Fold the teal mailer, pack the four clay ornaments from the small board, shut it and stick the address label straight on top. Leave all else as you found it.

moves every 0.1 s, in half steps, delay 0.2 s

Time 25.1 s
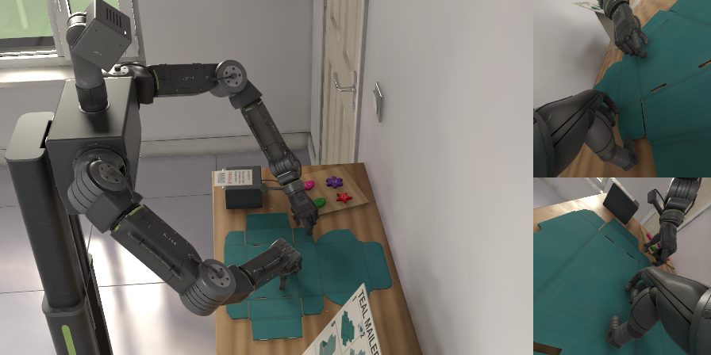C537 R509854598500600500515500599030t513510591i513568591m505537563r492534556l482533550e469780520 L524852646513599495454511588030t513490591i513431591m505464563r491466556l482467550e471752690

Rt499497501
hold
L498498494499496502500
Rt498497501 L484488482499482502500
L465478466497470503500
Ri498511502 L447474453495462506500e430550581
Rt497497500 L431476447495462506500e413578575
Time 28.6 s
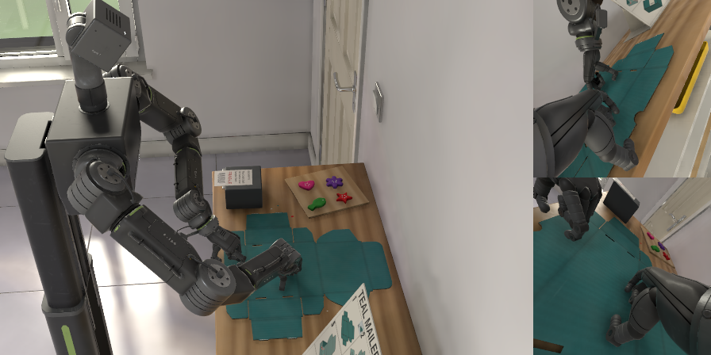C537 R509854598500600499516501599027t513512590i513566590m505537561r492534554l482533549e469780520 L472853611509599496408510538030t513490591i513431591m505464563r491466556l482467550e436794695

L515510502
L515508502499500498500
R499526502 L511502503494500487500
L507492504488500474500t499500500
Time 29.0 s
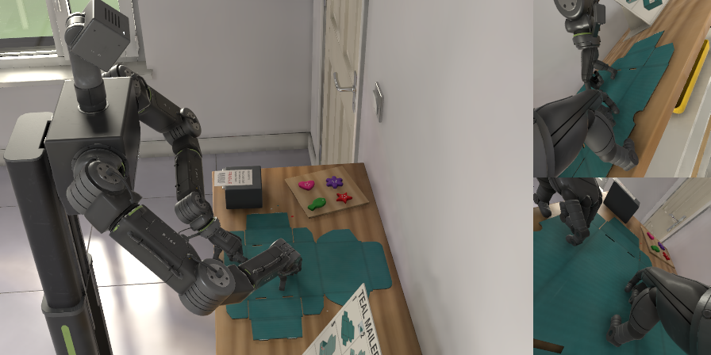C537 R509854598501600499516501599027t513512590i513566590m505537561r492534554l482533549e469780521 L473854611509600496408510538030t513490591i513431591m505464563r491466556l482467550e436794695

L504484505483500463500
L502476506482500459500
L504468505483500463500
L507464504487500470500e479498514
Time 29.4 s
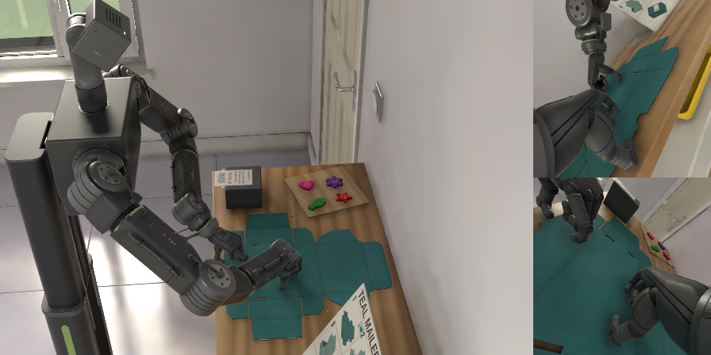C537 R509854598500600499516501599027t513512590i513566590m505537561r492534554l482533549e469780520 L474852611524597490411526537031t513491591i513431591m505464563r491466556l482467550e430796697

L513462502493500481500
L521464502t498498499
L530468502500500500500
L538472502501500504500t498496498
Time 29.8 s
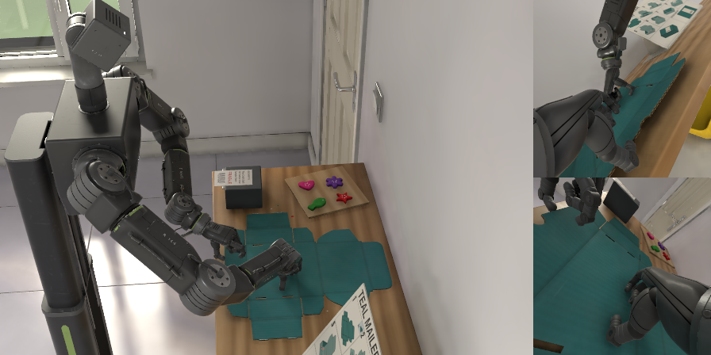C537 R509854598500600499516501599027t513512590i513566590m505537561r492534554l482533549e469780520 L475845611540590484416543534033t514492592i513431591m505464563r491466556l482467550e428795699

L547476503503500510500
L552482502503500512500t499495498
L561490501506500513500
L567500502506500515500e551478489
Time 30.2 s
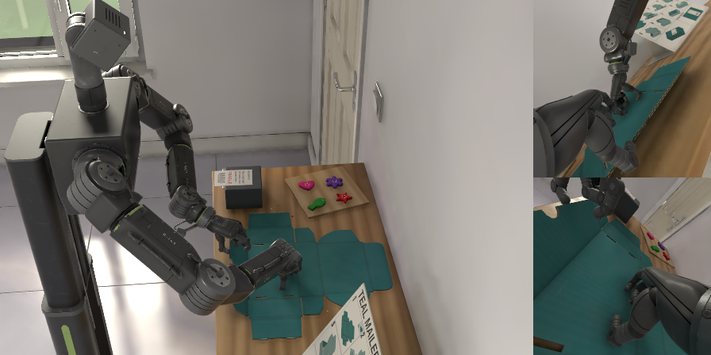C537 R509854598501600499516501599027t512512590i513567590m505537561r492534554l482533549e469780521 L480840612537592484415540535032t513492591i513431591m505464563r491466556l482467550e432792700

L570510503506500515500t498497498
L566512504507500517500t498498499
L557518504506500515500
L551522504506502515500t498500499
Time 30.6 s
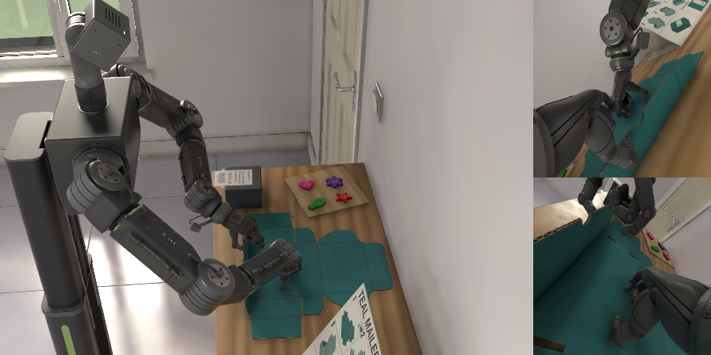C537 R509854598501600499515501599027t512512590i513567590m505537561r492534554l482533549e469780521 L490839612529595488412532536028t513488590i513431591m505464563r491466556l482467550e440789698

L543528504506502513500
L531528508505502511500t498501500
L495514524502504508500
L454498549501508504500t499502500
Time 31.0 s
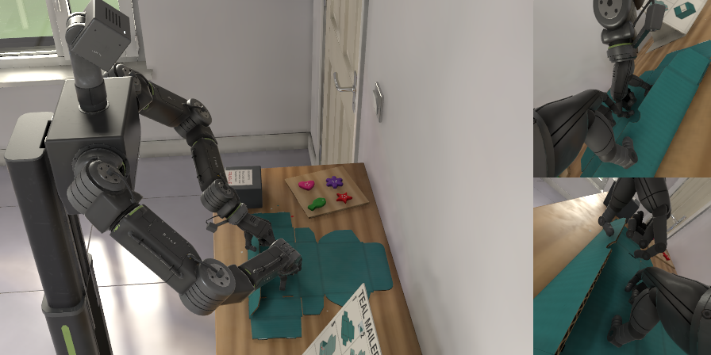C537 R509854598501600499515501599027t512512590i513567590m505537561r492534554l482533549e469780521 L497843612522597491410523537028t512487590i513431591m505464563r491466556l482467550e445788695

L425498578501516502500t499502500e447460584
L420506598501520502500
L433522607501520502500t500502500
L450528602499516502500
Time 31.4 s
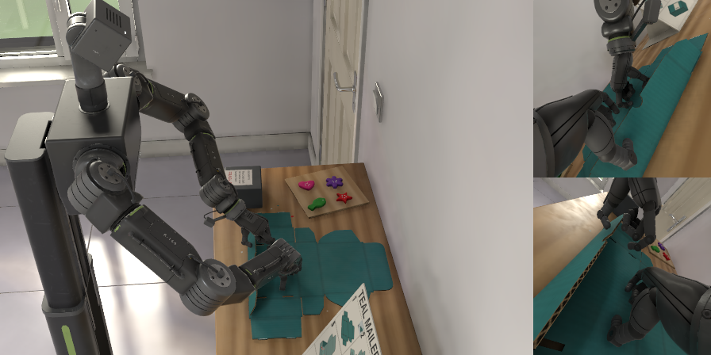C537 R509854598501600499515501599027t512512590i513567590m505537561r492534554l482533549e469780521 L489843621520598491412521543030t512489590i513431591m505464563r491466556l482467550e437782707

L482516576499508502500t501501500
R498526501 L517498545501498502500t501500500
L542484517501492502500
L550478500501490502500
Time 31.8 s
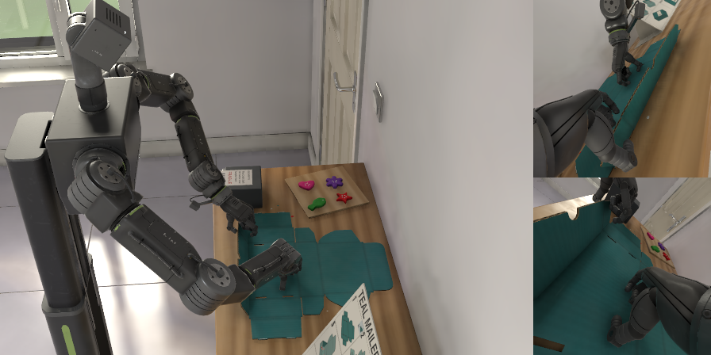C537 R509854598501600499515501599027t512512590i513567590m505537561r492534554l482533549e469780521 L481846637518598489416521550031t512490591i513431591m505464563r491466556l482467550e429775716

L548478486501490502500
L543480477500490500500
L538484466500490500500e538512474
L532488460500490500500
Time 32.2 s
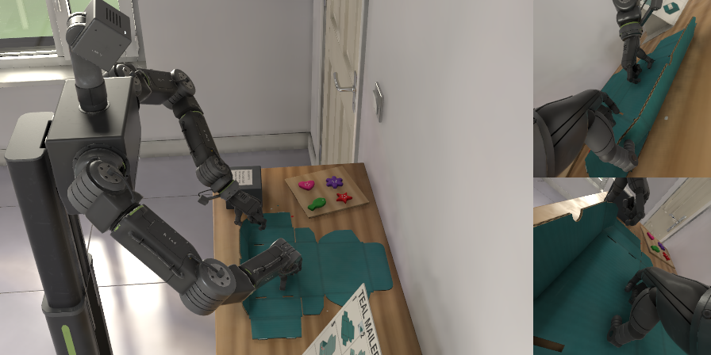C537 R509854598501600499515501599027t512512590i513567590m505537561r492534554l482533549e469780521 L489842637518598490413520545031t513491591i513431591m505464563r491466556l482467550e433775715

L524492452500490500500
L512498449501490502500t502498499
L502506448502490508500
L495506454506490513500
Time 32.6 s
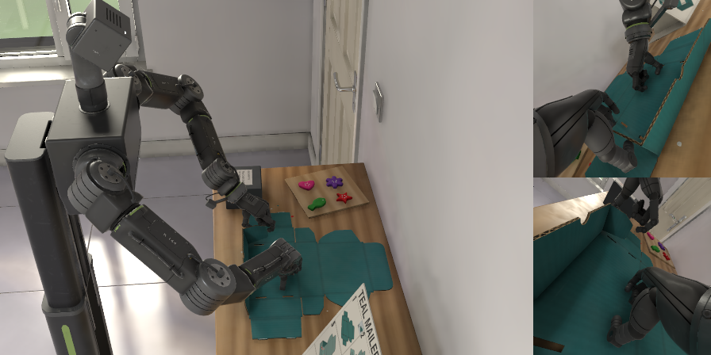C537 R509854598501600499515501599027t512512590i513567590m505537561r492534554l482533549e469780520 L494840630519598491411521539031t511491591i513431591m505464563r491466556l482467550e439779709

L502480470505496511500t502500500
L516454491504504507500
L543460513504520501500e527454515
L564488527504532501500t501501500e530446516
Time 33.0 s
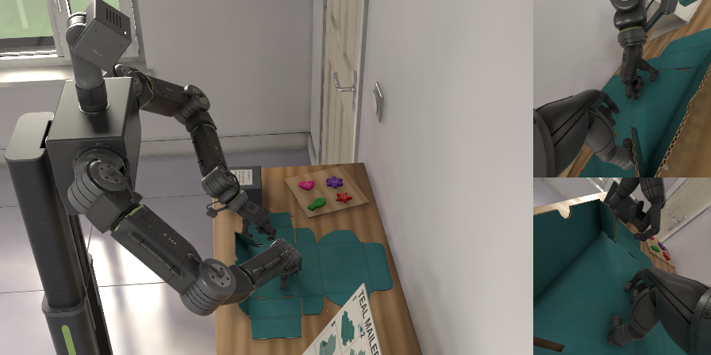C537 R509854598501600499515501599027t512512590i513567590m505537561r492534554l482533549e469780521 L493839623514599495408515536029t513489590i513431591m505464563r491466556l482467550e444780705

L576514539504538499500t500501500e529446515
L575524545504540499500t499501500
L571530550504540499500
L564532555504542499500
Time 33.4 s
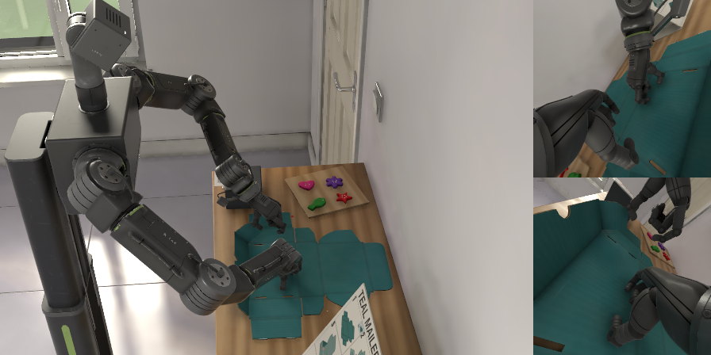C537 R509854598501600499515501599027t512512590i513567590m505537561r492534554l482533549e469780521 L503836628513599495416513553030t514490591i513431591m505464563r491466556l482467550e449771707

L559534554504542499500
L556534550504542499500
L556534550504540499500
L557534552505536496500
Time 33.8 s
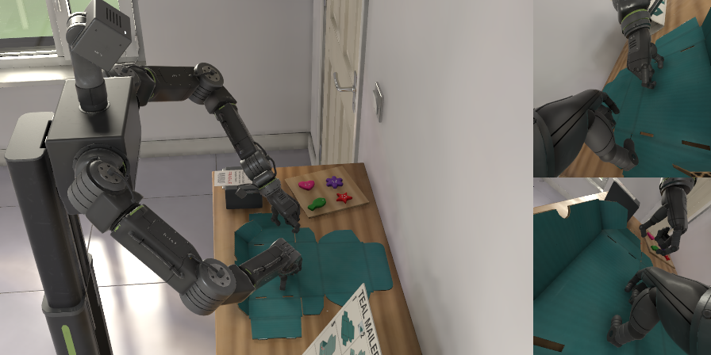C537 R509854598501600499515501599027t512512590i513567590m505537561r492534554l482533549e469780521 L513842636512599495433512573030t513490591i513431591m505464563r491466556l482467550e458760705

L553536547505530496500e574446410
L537542535506524498500e544492429
L518536518e519512459
L507522509502506501500e509516481
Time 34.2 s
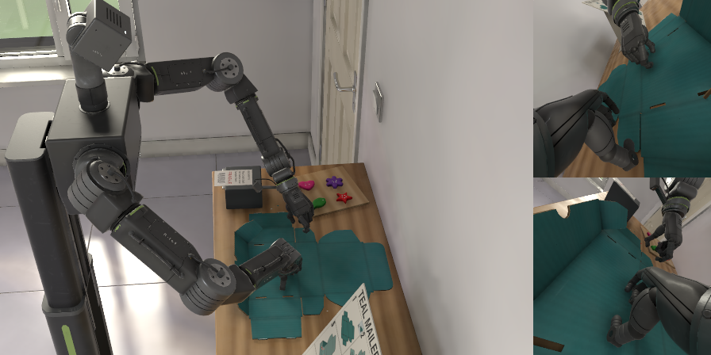C537 R509854598500600499515501599027t512512590i513567590m505537561r492534554l482533549e469780521 L523848644513599494450512586030t513490591i513431591m505464563r491466556l482467550e471749691

hold
hold
hold
hold
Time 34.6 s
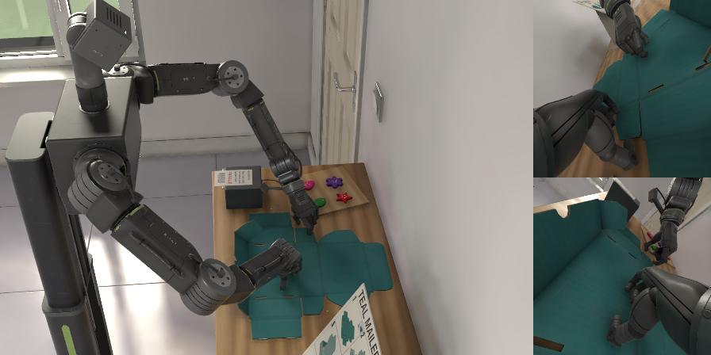C537 R509854598501600499515501599027t513512590i513567590m505537561r492534554l482533549e469780521 L524852646513599495454510588030t513490591i513431591m505464563r491466556l482467550e472751689

hold
L500502500
L498502501
hold
hold
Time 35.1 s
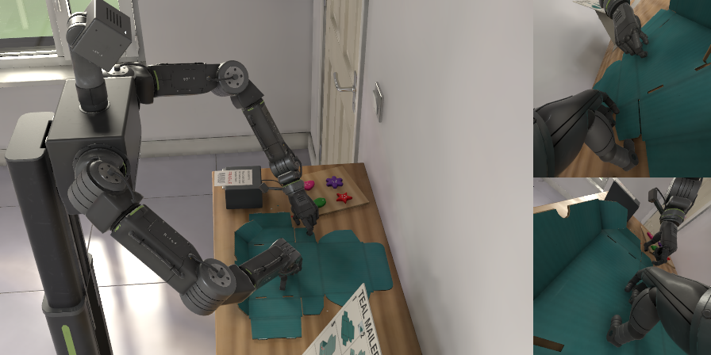C537 R509854598500600499515501599027t513512590i513567590m505537561r492534554l482533549e469780521 L524852646513599495454510588030t513490591i513431591m505464563r491466556l482467550e472751689

hold
L510512497500504500500
L515522494e505524480
L514522490500504500500e503526482
L509512489e498518494
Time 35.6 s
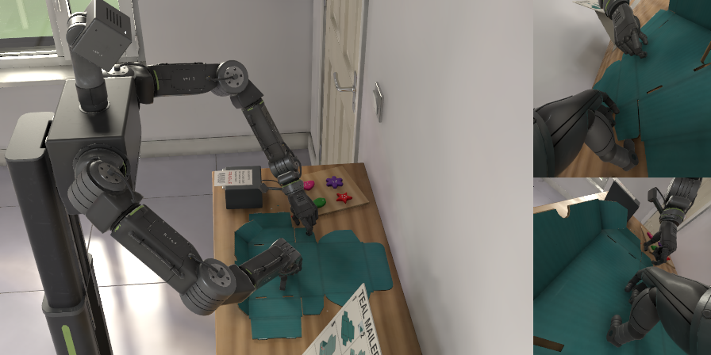C537 R509854598501600499515501599027t512512590i513567590m505537561r492534554l482533549e469780521 L524853646513599495455510589030t513490591i513431591m505464563r491466556l482467550e473752687

L503510489e498514499
L503508489496500501500e493512504
L503502489486502496500e481526522
L502494493474500489500e465540543
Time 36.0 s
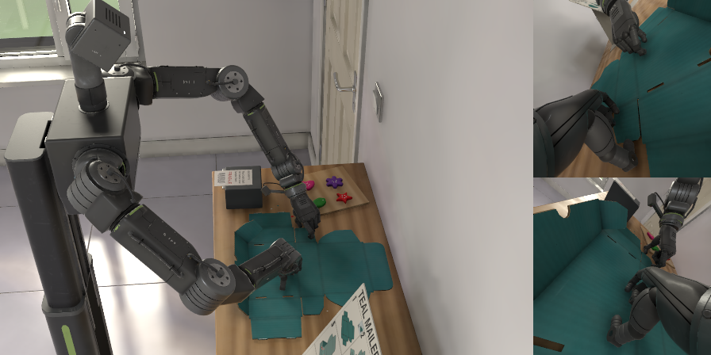C537 R509854598501600499515501599027t512512590i513567590m505537561r492534554l482533549e469780521 L525853644513599495456510589031t512491591i513431591m505464563r491466556l482467550e472754687

L501486498464500483500t502497500
L502478499459500481500
L501470498462500482500t503496499
L502464493468500484500t503495498
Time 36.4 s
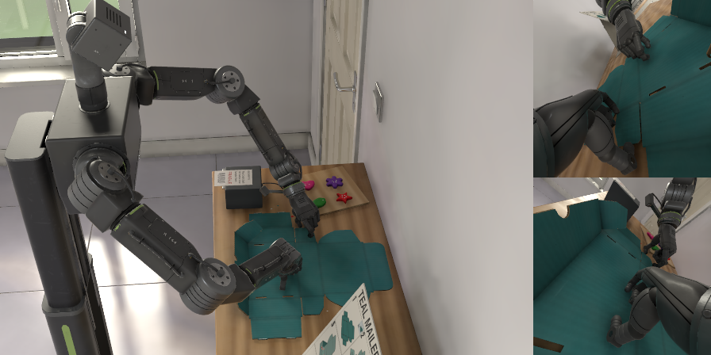C537 R509854598500600499516501599028t512511590i513567590m505537561r492534554l482533549e469780521 L525852644519597481457525587033t511493592i513431591m505464563r491466556l482467550e466760694

L502464487478500490500
L504464476490500495500t504494498
L505468465
L506474457501500502500
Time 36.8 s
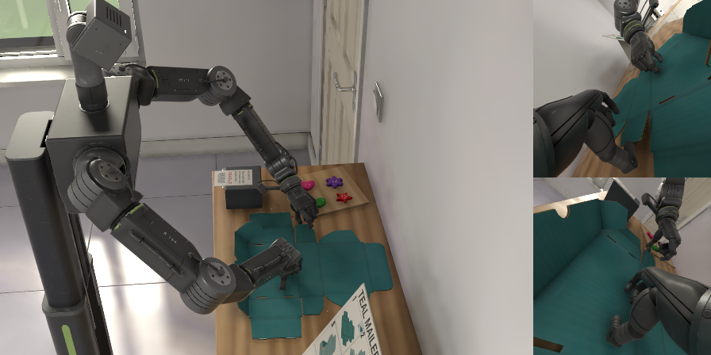C537 R509854598501600498516501599028t513511590i513566590m505537561r492534554l482533549e469780521 L525846644526590466460542581032t512491591i513431591m505464563r491466556l482467550e462761700

L506482448506500505500
L508490440508500506500t504497499
L508500433510500507500
L509512431513500509500t504502500
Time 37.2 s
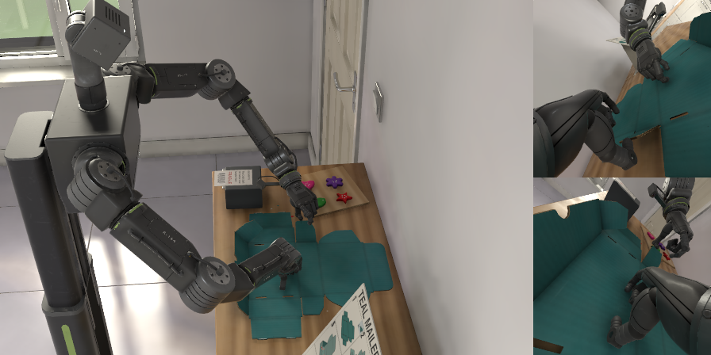C537 R509854598501600498516501599028t512511590i513567590m505537561r492534554l482533549e469780521 L525839639526591469459540582027t512487590i513431591m505464563r491466556l482467550e464756700

L510522433515500508500t503505501
L508530435517500508500t501509502
L508530440517500508500t499506501
L500530448517500508500t498505501
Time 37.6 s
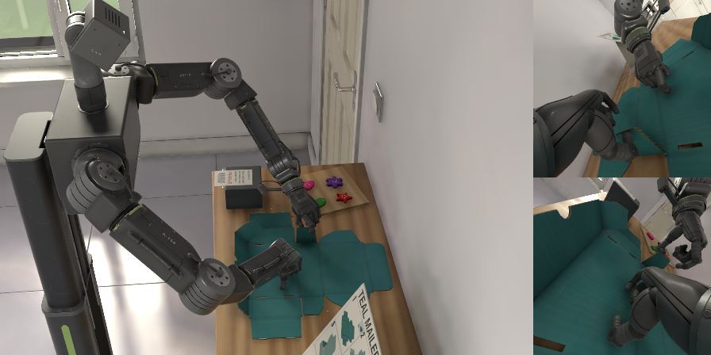C537 R509854598500600499515501599027t512512590i513568590m505537561r492534554l482533549e469780521 L526840627521595477458530586027t516486590i513431591m505464563r491466556l482467550e470755691

L478508473t498504500
L457478502505500503500t498502500
L445470547503504503500
L444482581502506506500
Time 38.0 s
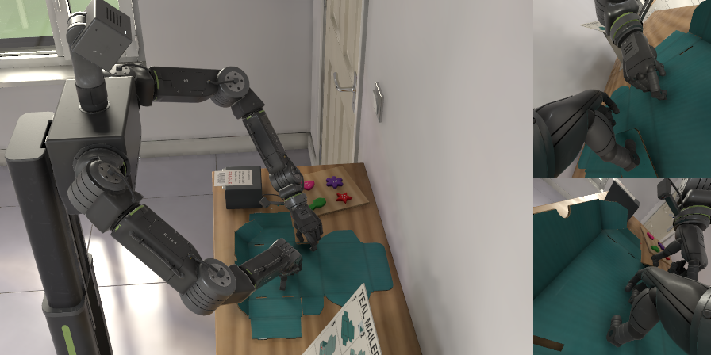C537 R509854598500600499515501599027t513512590i513568590m505537561r492534554l482533549e469780521 L524844620517597485457521588032t514492591i513431591m505464563r491466556l482467550e472754688

L448500602502510508500t500499500
L453508611502510508500
L462516615504512507500t500498500
L471522617505512509500
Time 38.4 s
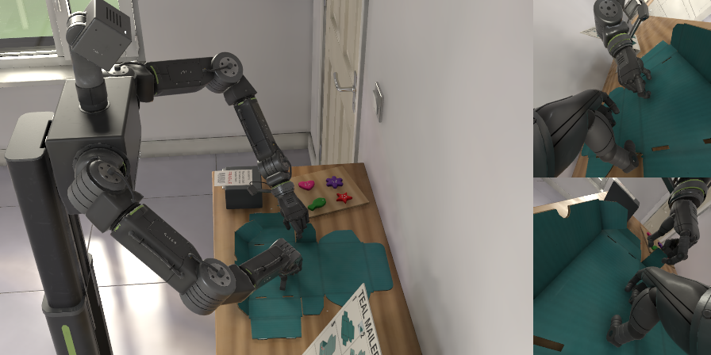C537 R509854598500600499515501599027t513512590i513567590m505537561r492534554l482533549e469780521 L514840633514598486460519590032t513491591i513431591m505464563r491466556l482467550e466747699

L480528618505516511500e488488518
L485534613506518513500e486508517
L488546589506516513500e486530510
L490552559507512509500e494540500
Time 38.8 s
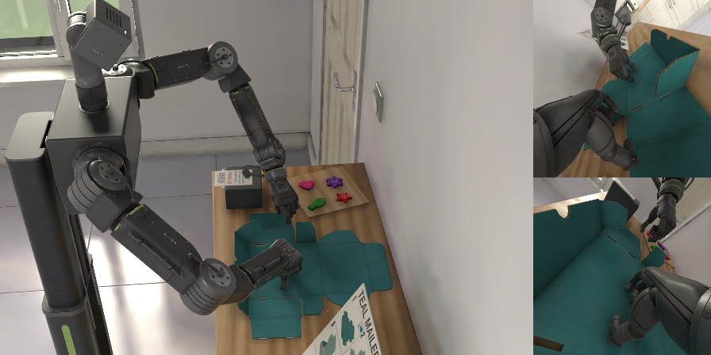C537 R509854598500600499515501599027t513512590i513567590m505537561r492534554l482533549e469780521 L509844653509599487466515593030t513490591i513431591m505464563r491466556l482467550e463745704

L494540529e500532494
L499522511e501516496
L501508502501500502500e501506498
Le498500501
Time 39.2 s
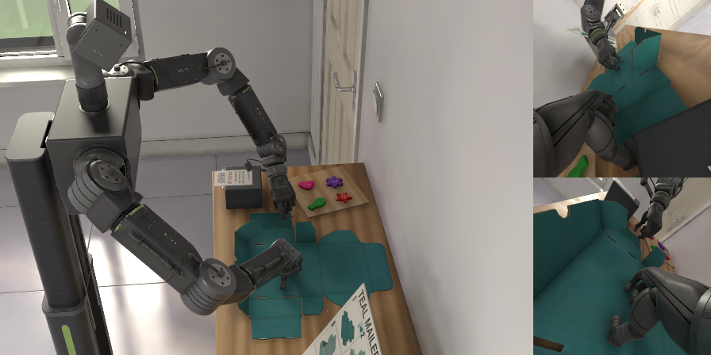C537 R509854598500600499515501599028t513512590i513567590m505537561r492534554l482533549e469780521 L506851663503599490472511595030t513490591i513431591m505464563r491466556l482467550e462750704

hold
hold
L497512497499504502500
L494520493499506504500e500522494
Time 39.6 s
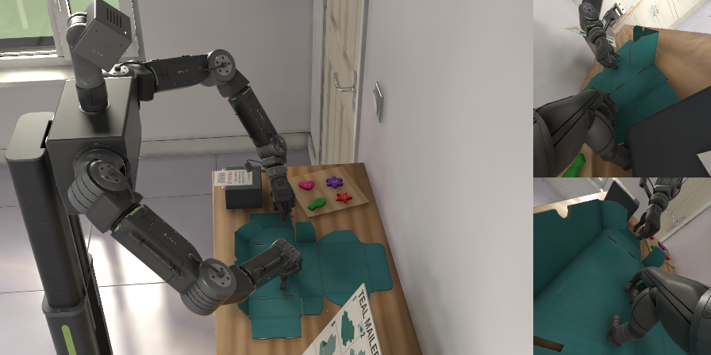C537 R509854598500600499515501599028t513512590i513567590m505537561r492534554l482533549e469780521 L506852663503599490472511595030t513490591i513431591m505464563r491466556l482467550e462751704

L493520490e497522497
L497512488e498514499
L499508488t500501500e496512501
L502506485496500501500e494514502
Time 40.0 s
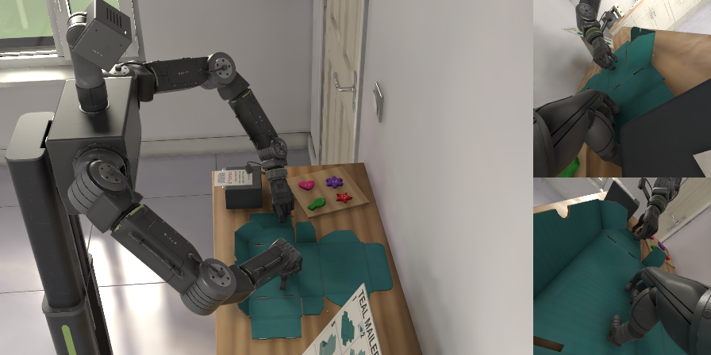C537 R509854598501600499515501599028t513512590i513567590m505537561r492534554l482533549e469780521 L505854662501599490474510596030t512489591i513431591m505464563r491466556l482467550e462753703

L501500489485500498500e479526514
L500492494472500496500t502499500e464540525
L499484498462500492500
L500476500457500489500t504497499
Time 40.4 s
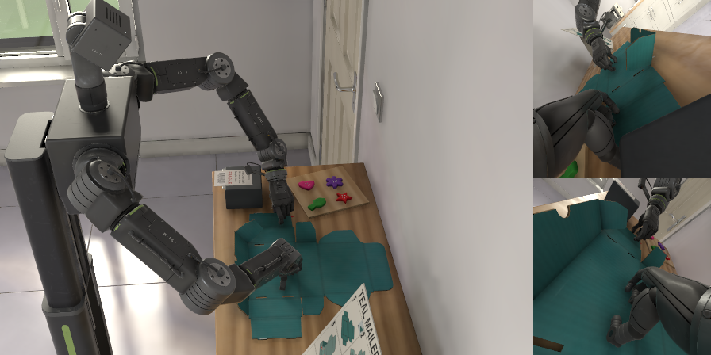C537 R509854598501600499516501599028t512512590i513567590m505537561r492534554l482533549e469780521 L505853660501599488474512596032t511492591i513431591m505464563r491466556l482467550e461754704

L501470498459500489500
L500464494466500491500t504496498
L502464485477498494500t503496498
L501464475489498499500t503495498
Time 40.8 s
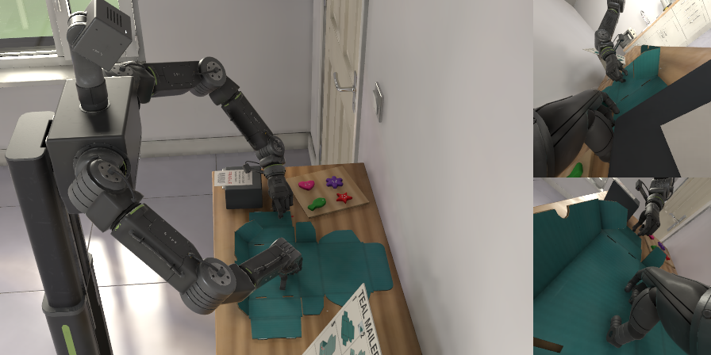C537 R509854598500600498516501599028t513511590i513567590m505537561r492534554l482533549e469780521 L505848660507593464476537590033t512492591i513431591m505464563r491466556l482467550e453761709

L503468466498500501500
L502472458
L503480451505500503500t503497499
L503490453505500503500
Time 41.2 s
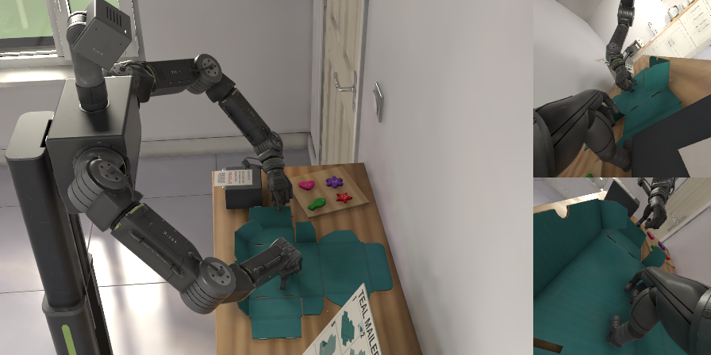C537 R509854598501600498516502599028t513511590i513566590m505537561r492534554l482533549e469780521 L505842658509591459476542588030t513490591i513431591m505464563r491466556l482467550e452757712

L501504483
L501520518496500501500t502501500
L501534546
L499540548t502503500
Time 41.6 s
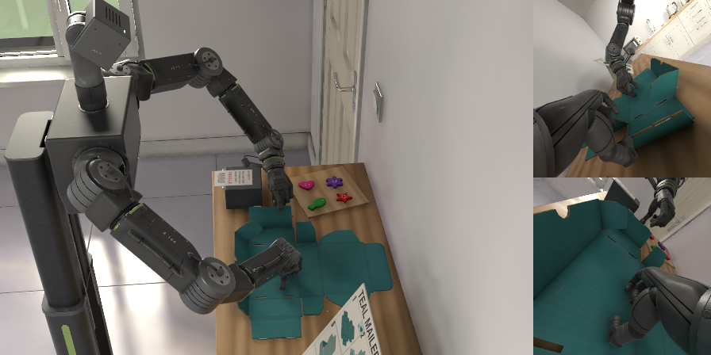C537 R509854598501600499516501599028t512512590i513567590m505537561r492534554l482533549e469780521 L505839654508592462476539589026t513486589i513431591m505464563r491466556l482467550e452755712

L501544531t502503500
L502542508t499503500
L503528474t498502500
L503508451t498501500
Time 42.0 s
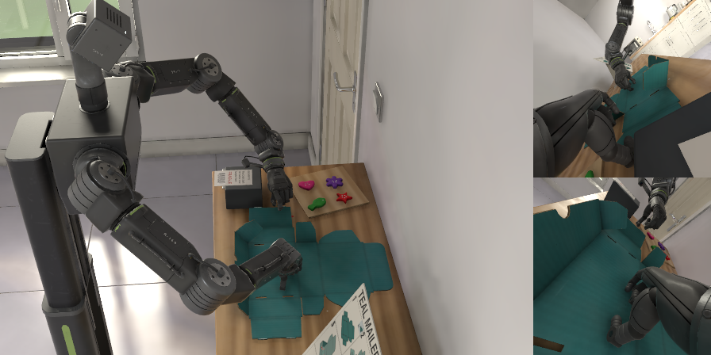C537 R509854598501600499515501599028t512512590i513567590m505537561r492534554l482533549e469780521 L505845661508591460476541588029t515488590i513431591m505464563r491466556l482467550e452761710

L504488441
L505474444
L503462453
L503454460
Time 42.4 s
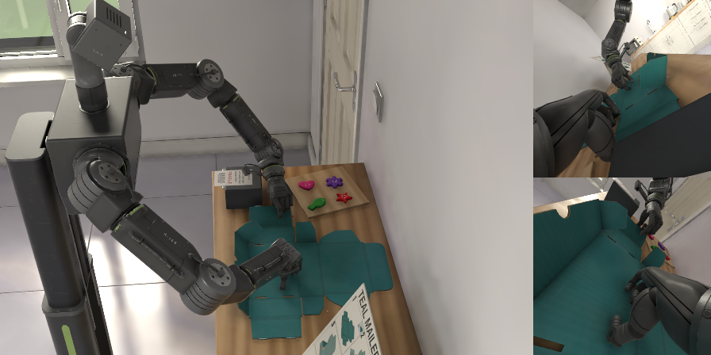C537 R509854598500600499515501599028t512512590i513567590m505537561r492534554l482533549e469780521 L505846653508591460476541588030t513490591i513431591m505464563r491466556l482467550e453761709

L504452463504500501500
L504452463511500503500
L504452457516500506500t499500500
L505454453519500507500
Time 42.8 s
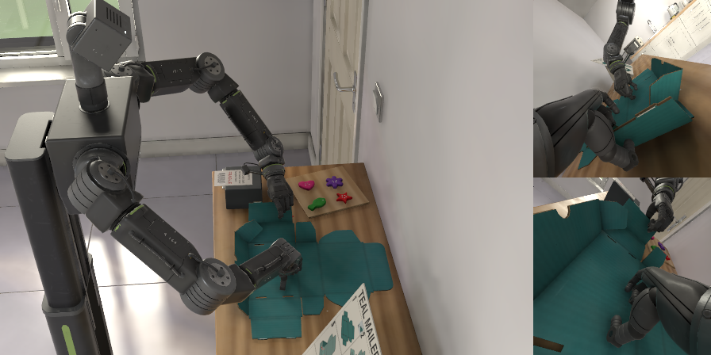C537 R509854598500600499515501599028t512512590i513567590m505537561r492534554l482533549e469780521 L505838646508592462476539589030t513490591i513431591m505464563r491466556l482467550e455755710

L505458444521502507500
L506464440523500506500t500499500
L506474436525500507500
L506482434525500507500
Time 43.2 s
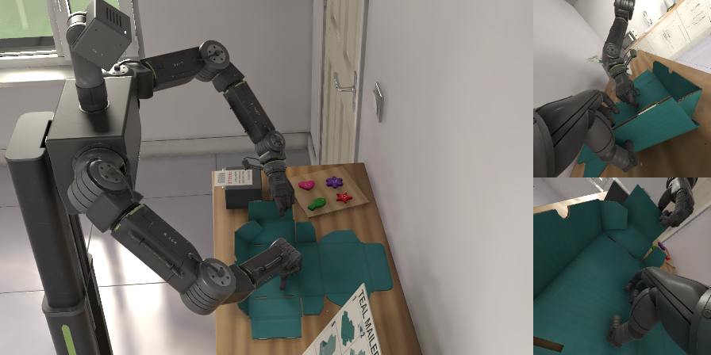C537 R509854598500600499515501599028t512512590i513567590m505537561r492534554l482533549e469780521 L506831638505596473475527593031t512491591i513431591m505464563r491466556l482467550e461743706

L506494434527500509500t501498499r500500499
L505498438525500507500
L504484457518500505500
L502462479
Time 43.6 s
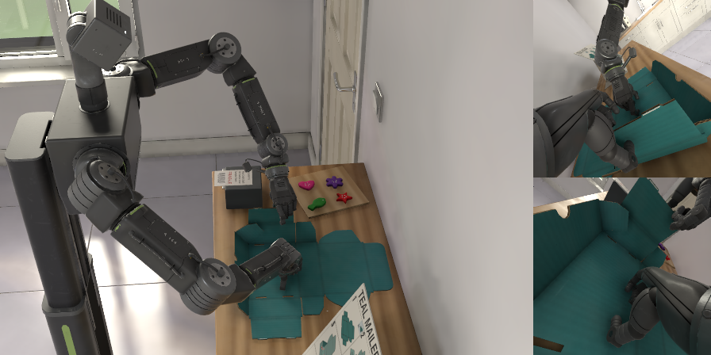C537 R509854598500600499515501599028t512512590i513567590m505537561r492534554l482533549e469780521 L506828627500599488474511596032t512491591i513431591m505464563r491466556l482467550e472732692

L503446497t501498499
L501444504
L503460503t501499499
Lt500501500
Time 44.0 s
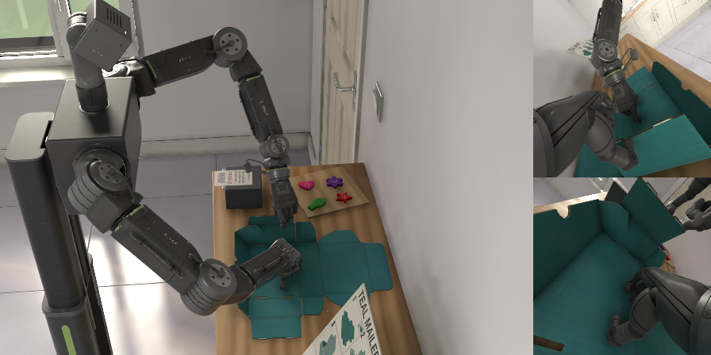C537 R509854598500600499515501599028t512512590i513568590m505537561r492534554l482533549e469780521 L506821623499600494474505596029t513489590i513431591m505464563r492466555l482467550e473723688

hold
hold
hold
hold
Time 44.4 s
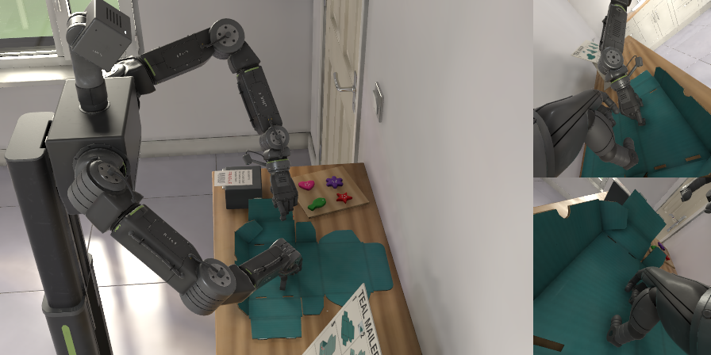C537 R509854598500600499515501599028t512512590i513567590m505537561r492534554l482533549e469780521 L506817624499600494474505596030t513489590i513431591m505464563r492466555l482467550e472721688

hold
hold
L503500503
hold
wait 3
